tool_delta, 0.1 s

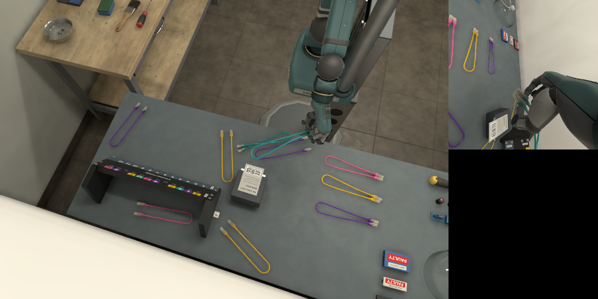R 227 949 433, -44 89 -11, 33 5 -94, 11, tips 18 29 107, 19 64 108, 6 45 63. Base. Camera 2090, -5 93 38, 100 5 0

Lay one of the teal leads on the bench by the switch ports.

R483482513503504513489t500505498i501491496m500499500 B500500500
